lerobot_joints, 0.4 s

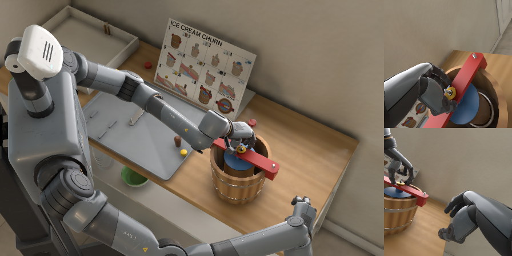R joints 42 41 -26 54 110 -58 -54, 694 -236 243, 5 49 -87, 68 62 38, 39, tips 17 19 124, 26 75 125, 6 75 124, -13 40 67. L joints 38 22 -54 89 6 -85 77, 616 46 228, 1 1 -100, -95 -30 -1, 39, tips 17 -19 123, 26 -76 125, 6 -73 124, -13 -40 66. Torso joints 845. Base. Camera 260 -834 1572, 13 59 -79, 97 -23 -2
{"right_j1.pos": 42.1, "right_j2.pos": 41.2, "right_j3.pos": -25.7, "right_j4.pos": 54.4, "right_j5.pos": 109.7, "right_j6.pos": -58.5, "right_j7.pos": -53.8, "right_grip.pos": 41, "right_thumb_x.pos": 17.0, "right_thumb_y.pos": 19.1, "right_thumb_z.pos": 123.7, "right_index_x.pos": 26.1, "right_index_y.pos": 74.6, "right_index_z.pos": 124.6, "right_middle_x.pos": 5.6, "right_middle_y.pos": 74.8, "right_middle_z.pos": 124.3, "right_ring_x.pos": -13.1, "right_ring_y.pos": 40.4, "right_ring_z.pos": 66.9, "left_j1.pos": 38.4, "left_j2.pos": 21.6, "left_j3.pos": -53.8, "left_j4.pos": 89.4, "left_j5.pos": 6.5, "left_j6.pos": -85.4, "left_j7.pos": 77.3, "left_grip.pos": 40, "left_thumb_x.pos": 16.8, "left_thumb_y.pos": -19.4, "left_thumb_z.pos": 123.4, "left_index_x.pos": 26.2, "left_index_y.pos": -75.7, "left_index_z.pos": 124.8, "left_middle_x.pos": 5.6, "left_middle_y.pos": -73.5, "left_middle_z.pos": 124.1, "left_ring_x.pos": -13.1, "left_ring_y.pos": -40.3, "left_ring_z.pos": 66.5, "t1.pos": 844.7, "forward.pos": 0.0, "left.pos": 0.0, "turn_left.pos": 0.0}

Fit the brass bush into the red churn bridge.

{"right_j1.pos": 42.0, "right_j2.pos": 41.2, "right_j3.pos": -25.7, "right_j4.pos": 54.5, "right_j5.pos": 109.7, "right_j6.pos": -58.4, "right_j7.pos": -53.8, "right_grip.pos": 41, "right_thumb_x.pos": 17.1, "right_thumb_y.pos": 18.9, "right_thumb_z.pos": 123.7, "right_index_x.pos": 26.0, "right_index_y.pos": 74.7, "right_index_z.pos": 124.6, "right_middle_x.pos": 5.6, "right_middle_y.pos": 74.9, "right_middle_z.pos": 124.3, "right_ring_x.pos": -13.1, "right_ring_y.pos": 40.4, "right_ring_z.pos": 67.4, "left_j1.pos": 39.2, "left_j2.pos": 22.5, "left_j3.pos": -51.2, "left_j4.pos": 93.8, "left_j5.pos": 7.8, "left_j6.pos": -89.7, "left_j7.pos": 75.3, "left_grip.pos": 40, "left_thumb_x.pos": 16.8, "left_thumb_y.pos": -19.1, "left_thumb_z.pos": 123.4, "left_index_x.pos": 26.3, "left_index_y.pos": -74.3, "left_index_z.pos": 124.7, "left_middle_x.pos": 5.6, "left_middle_y.pos": -74.0, "left_middle_z.pos": 124.1, "left_ring_x.pos": -13.2, "left_ring_y.pos": -40.2, "left_ring_z.pos": 66.6, "t1.pos": 844.7, "forward.pos": -0.1, "left.pos": 0.0, "turn_left.pos": 0.0}
